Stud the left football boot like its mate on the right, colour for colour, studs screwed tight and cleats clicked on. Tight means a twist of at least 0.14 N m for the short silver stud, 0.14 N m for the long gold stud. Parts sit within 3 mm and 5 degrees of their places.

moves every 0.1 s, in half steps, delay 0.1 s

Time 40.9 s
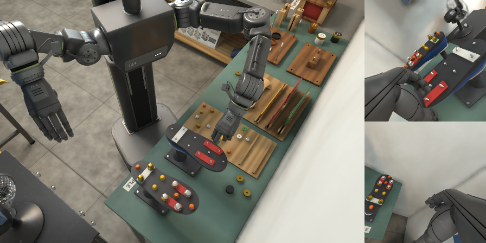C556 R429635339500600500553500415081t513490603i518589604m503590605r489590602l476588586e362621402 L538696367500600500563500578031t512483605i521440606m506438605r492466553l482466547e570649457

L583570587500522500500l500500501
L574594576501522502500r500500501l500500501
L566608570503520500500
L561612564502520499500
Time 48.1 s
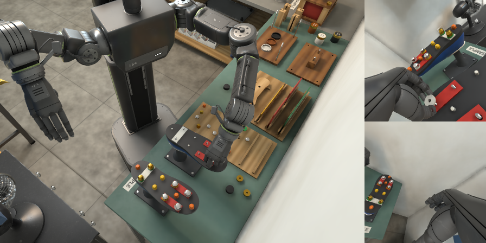C556 R429635339500600500553500415081t513490603i518589604m503590605r489590602l476588586e362620402 L528702345500600500559500581015t512477605i520449606m505450605r492465552l482466547e555653436

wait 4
L501498504
hold
hold
L503504503
L501508502
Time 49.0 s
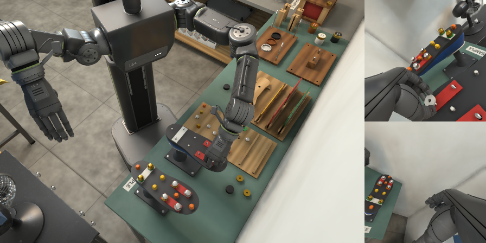C556 R429635339500600500553500415081t513490603i518589604m503590605r489590602l476588586e362621402 L528702346500600500559500581015t512477605i520449606m505450605r492465552l482466547e555653436

L501512502
L501512502
L501514502
L501512502t501496500i500504499m500501500
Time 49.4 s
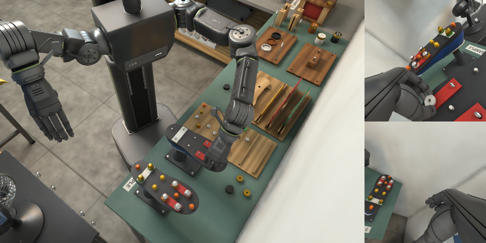C556 R429635339500600500553500415081t513490603i518589604m503590605r489590602l476588586e362621402 L528704345500600500559500581015t512477605i520449606m505450605r492465552l482466547e555654436

L500508503t500499500i500501500m500501500
Lt500501500i500499500m500499500
Li499498500m500498500
Lt500501500i499498500m500497500
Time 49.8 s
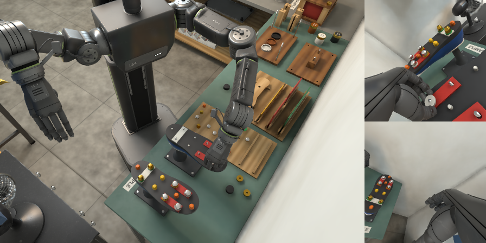C556 R429635339500600500553500415081t513490603i518589604m503590605r489590602l476588586e362620402 L528706345500600500559500581017t512478605i520448606m505449605r492465552l482466547e555655436

Lt500502500i500497500m500497500
Lt500506500i500494500m500493500r500500501
Lt501506499i500493499m500493500r500500502l500500501
Lt501503500i500495499
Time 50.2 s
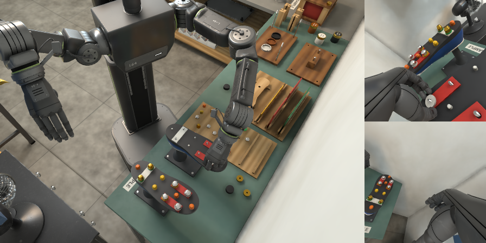C556 R429635339500600500553500415081t513490603i518589604m503590605r489590602l476588586e362621402 L528706345500600500559500581026t512482605i520443606m505444605r492465552l482466547e555655436

Lt501498500i500498499l500500501
Lr500500501l500500501
Li500501500
hold
Lr500501501l500501501
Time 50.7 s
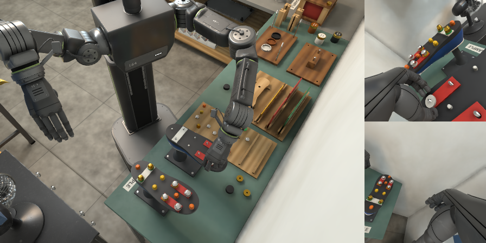C556 R429635339500600500553500415081t513490603i518589604m503590605r489590602l476588586e362621402 L528706345500600500559500581028t513481605i520440605m505440605r492465554l482466549e555655436

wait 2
L502476506t500502500i500498500m500499500
L506456516500502500500
L518440542498510501500t500501500
L529442573500520500500e546472553
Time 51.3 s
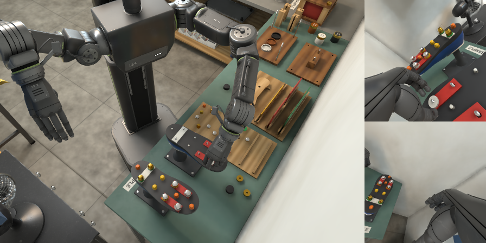C556 R429635339500600500553500415081t513490603i518589604m503590605r489590602l476588586e362621402 L529702346500600500559500580031t513482605i520439605m505439605r492466555l482467550e556653436

L544454602500528500500e563480575
L551472623500532500500e571492594
L556490632501532502500e571504603
L556508632501532502500
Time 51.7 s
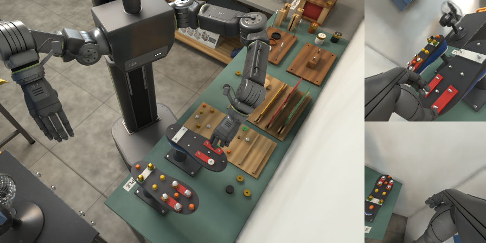C556 R429635339500600500553500415081t513490603i518589604m503590605r489590602l476588586e362620402 L536695362501600499571500571031t513482605i520439605m505439605r492466555l482467550e565650448

L548540620501534502500
L541574602501538502500
L533604580503538500500e525558547
L528622566503536500500e515558527
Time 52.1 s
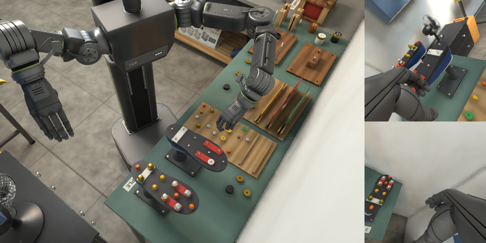C556 R429635339500600500553500415081t513490603i518589604m503590605r489590602l476588586e362620402 L544702381500600499583500556031t513482605i520439605m505439605r492466555l482467550e575654464

L520622554503536500500
L517610547500536500500
L513592536500530500500
L509578529500520500500
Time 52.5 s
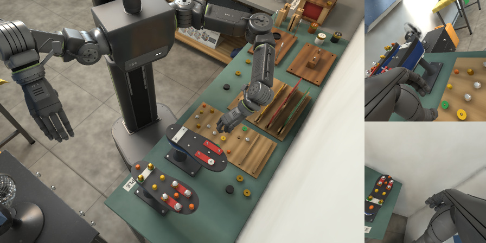C556 R429635339500600500553500415081t513490603i518589604m503590605r489590602l476588586e362620402 L547722390500600500593500537031t513482605i520439605m505439605r492466555l482467550e577664468

L508570522
L506566519
L503562513e497524500
L502554509
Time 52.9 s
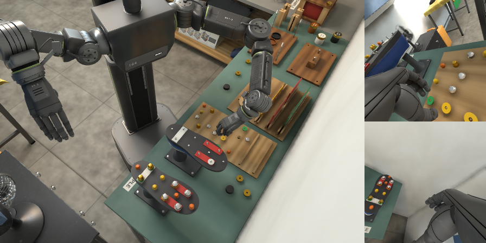C556 R429635339500600500553500415081t513490603i518589604m503590605r489590602l476588586e362620402 L549734393500600500595500531031t513482605i520439605m505439605r492466555l482467550e577671469

L500536506
hold
L500506503
hold
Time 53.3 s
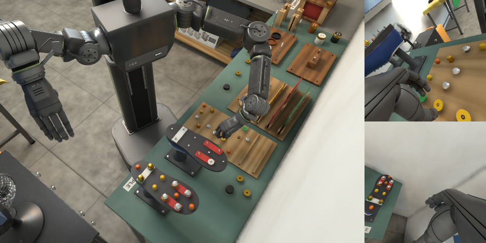C556 R429635339500600500553500415081t513490603i518589604m503590605r489590602l476588586e362620402 L549740394500600500595500531031t513482605i520439605m505439605r492466555l482467550e576673468

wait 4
L498498501
hold
hold
L500514500
L500528500
L498536501
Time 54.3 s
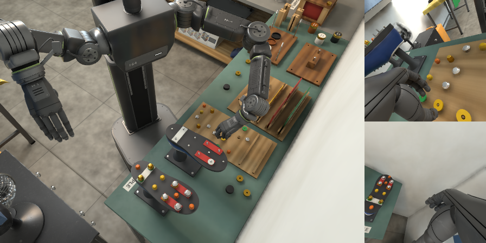C556 R429635339500600500553500415081t513490603i518589604m503590605r489590602l476588586e362620402 L549740393500600500595500531031t513482605i520439605m505439605r492466555l482467550e576674468

L498534501
L498528501
L500524503
L500516503
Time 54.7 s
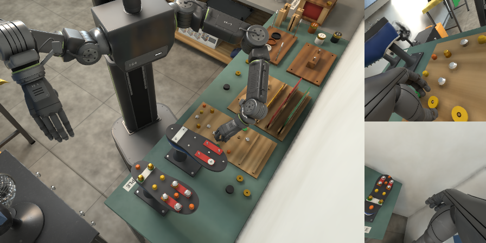C556 R429635339500600500553500415081t513490603i518589604m503590605r489590602l476588586e362620402 L549746393500600500595500531031t513482605i520439605m505439605r492466555l482467550e575677467

hold
hold
Lt500496500i500503500m500503500
Lt500494500i500505500m500505500
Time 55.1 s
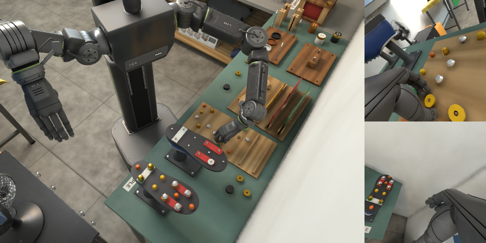C556 R429635339500600500553500415081t513490603i518589604m503590605r489590602l476588586e362620402 L549748393500600500595500531031t513482605i520439605m505439605r492466555l482467550e575678467

Li500505500m500505500
Lt500495500i500505500m500505500
Lt500496500i500505500m500505500
Lt500496500i500505500m500505500
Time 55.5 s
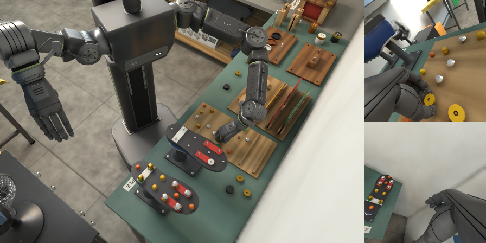C556 R429635339500600500553500415081t513490603i518589604m503590605r489590602l476588586e362620402 L549748393500600500595500531018t513476605i520445605m505446605r492466555l482467550e575678467

Lt500499500i500501500m500501500
Lt500495498i500501499m500501499r500500499l500500499
Lr500500498l500500498
Lt500493498i499504499m500503499
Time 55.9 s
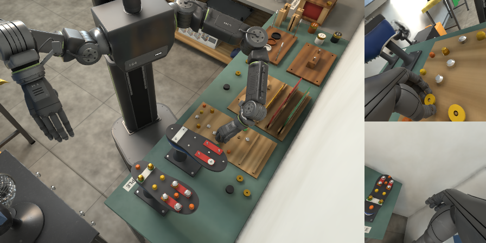C556 R429635339500600500553500415081t513490603i518589604m503590605r489590602l476588586e362620402 L549748393500600500595500531017t513475605i520446605m505447606r492466555l482467549e575678467

Lt501495499m500504499r500500498
hold
hold
L498478501
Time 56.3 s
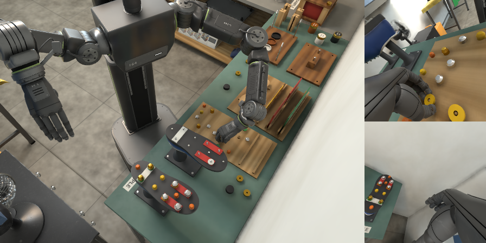C556 R429635339500600500553500415081t513490603i518589604m503590605r489590602l476588586e362620402 L549748393500600500595500531016t513476604i520447605m505448605r492466552l482467548e575678467

L497452500t500494499r499499499l501499499e505474503
L495418494e507456499
L490394488500496500500
L484386482500484500500
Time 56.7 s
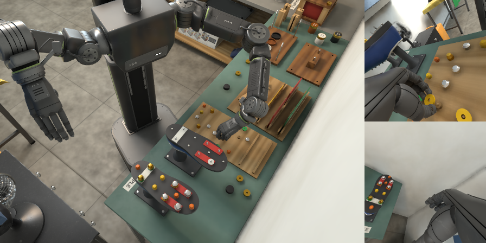C556 R429635339500600500553500415081t513490603i518589604m503590605r489590602l476588586e362620402 L548740393500600500595500531016t513476605i520447605m505448605r491465552l482466547e576675467

L480386477500474500500
Re503498497 L478382474500468500500e503440503
L474376470500468500500e499434498
L473370465500466500500e495432494
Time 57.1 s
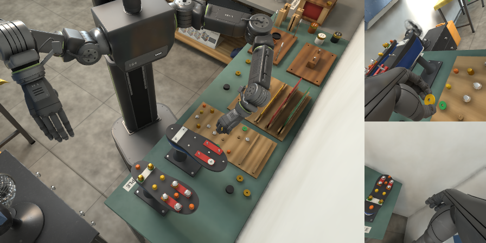C556 R429635339500600500553500415081t513490603i518589604m503590605r489590602l476588586e362620402 L545720388501600500590500545016t513476605i520447605m505448605r491465552l482466547e577665468

L467372462500466500500e490436485
L460384450498466501500e481436469
L449404435498468501500
L435438416498470501500
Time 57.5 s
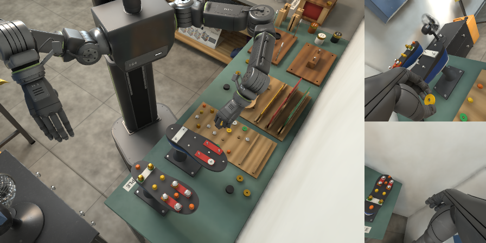C556 R429635339500600500553500415081t513490603i518589604m503590605r489590602l476588586e362620402 L539700381501600500579500561016t513476605i520447605m505448605r491465552l482466547e576654466

L423470402500470500500
L419494398500470500500e439476405
L421506399498470501500e433480407
L432514416497474500500e440492422
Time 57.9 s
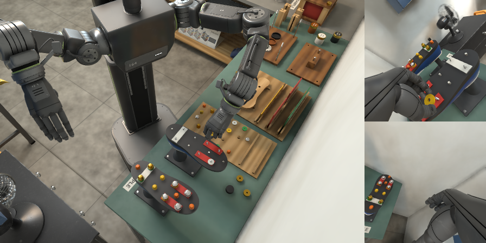C556 R429635339500600500553500415081t513490603i518589604m503590605r489590602l476588586e362620402 L527695365500600501567499574016t513476605i520447605m505448605r491465552l482466547e568648453

L448522437497480500500e452500441
L467534459
L482540476
L491532489
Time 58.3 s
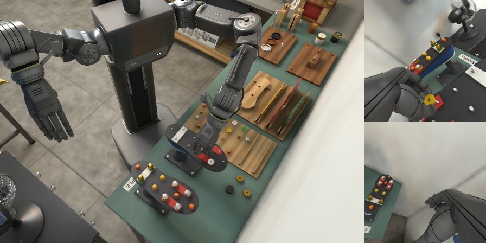C556 R429635339500600500553500415081t513490603i518589604m503590605r489590602l476588586e362620402 L519699354500600501559499581016t513476605i520447605m505448605r491465552l482466547e559647442

hold
hold
hold
hold
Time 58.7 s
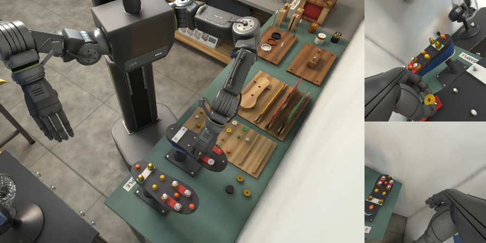C556 R429635339500600500553500415081t513490603i518589604m503590605r489590602l476588586e362620402 L518702353500600500559500581016t513476605i520447605m505448605r491465552l482466547e558649440

hold
hold
hold
L503498503
hold
hold
L501500504
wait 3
L500502503
L500506503
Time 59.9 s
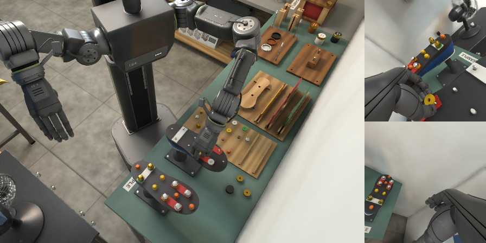C556 R429635339500600500553500415081t513490603i518589604m503590605r489590602l476588586e362621402 L518702353500600500559500581016t513476605i520447605m505448605r491465552l482466547e558649440

L500512503
L503514503
L503514503
L503512503t501495499i500502500m500502499
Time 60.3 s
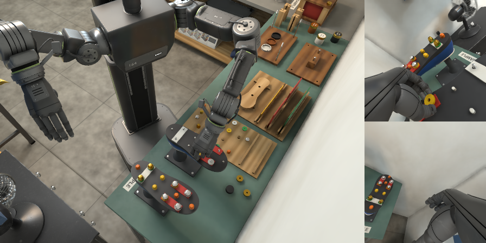C556 R429635339500600500553500415081t513490603i518589604m503590605r489590602l476588586e362621402 L518704353500600500559500581016t513476605i520447605m505448605r491465552l482466547e558650440

L500508503t500498500i500501500m500501500
Lt500501500i500499500m500499500
Lt500501500
Lt500502500i500498500m500497501
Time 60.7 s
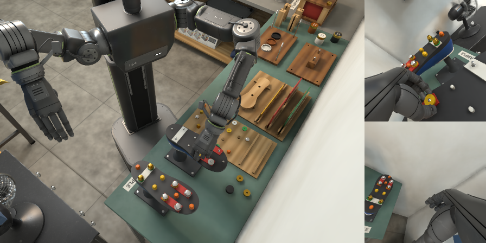C556 R429635339500600500553500415081t513490603i518589604m503590605r489590602l476588586e362620402 L518705353500600500559500581017t513477605i520447606m505448605r491465552l482466547e558651440

Lt500502500i500497500m500496501
Lt500504500i500495500m500491501r500500501
Lm500490501r500500502l500500501
Lt500502500m500491501l500501502
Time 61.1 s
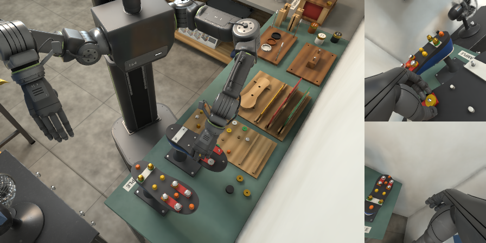C556 R429635339500600500553500415081t513490603i518589604m503590605r489590602l476588586e362621402 L518705353500600500559500581023t512480605i520443606m505446604r491465552l482466547e558651440

Lm500499500r500500502l500501502
hold
Lm500502500r500500501l500500501
Lt500499500r500500501
hold
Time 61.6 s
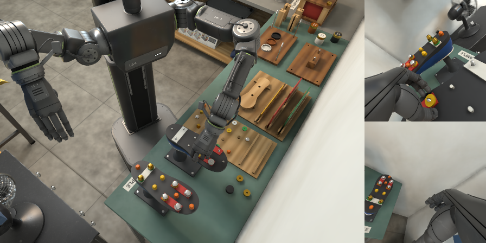C556 R429635339500600500553500415081t513490603i518589604m503590605r489590602l476588586e362621402 L518706353500600500559500581028t512481605i520441606m505440605r491466555l482467550e558651440

Lr500501501
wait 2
L502478506t500502500i500498500m500499500
L509456513500502500500
L524440534500508500500e521476530
L542438561500516500500e539478554
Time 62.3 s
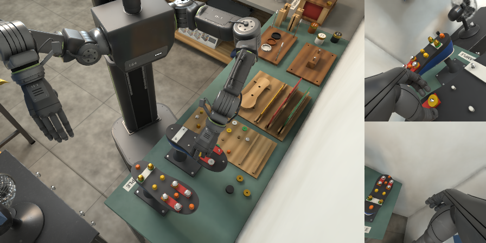C556 R429635339500600500553500415081t513490603i518589604m503590605r489590602l476588586e362621402 L519702354500600500559500580031t512482605i520439606m505439605r491467556l482467550e559650441

L562454587500522500500e556490576
L576472603500526500500e563504588
L581488612500528500500e563514597
L583502614501528502500
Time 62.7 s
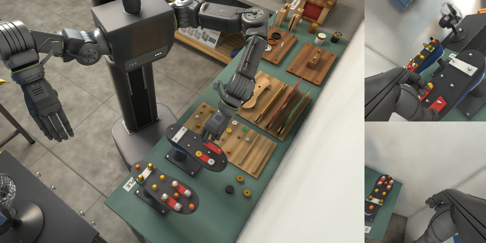C556 R429635339500600500553500415081t513490603i518589604m503590605r489590602l476588586e362621402 L529695367500600499569500573031t512483605i520439606m505439605r491467556l482467550e567647452

L579524609501528502500
L575548605501530502500
L568570597502530499500
L566586591502530499500e525550568
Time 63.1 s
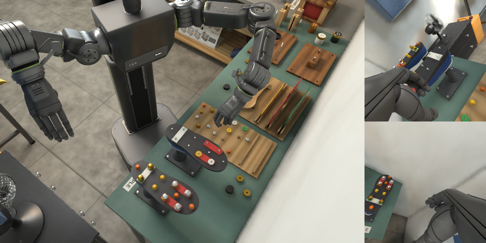C556 R429635339500600500553500415081t513490603i518589604m503590605r489590602l476588586e362621402 L542699385500600499579501561031t512483605i520439606m505439605r491467556l482467550e576652468

L562594587503528500500e518546561
L561596585501528502500e514544559
L559596584500528500500e510544552
L557594581500528500500e507540544
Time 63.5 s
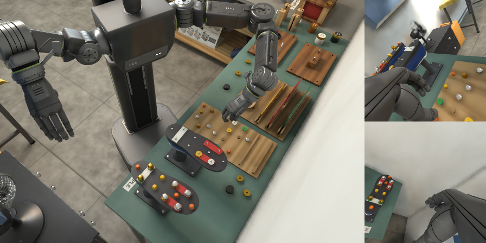C556 R429635339500600500553500415081t513490603i518589604m503590605r489590602l476588586e362620402 L553715399500600499588500547031t512483605i520439606m505439605r491467556l482467550e580660479

L549586572502528499500
L540576558502524499500
L531568545502516499500
L522562534
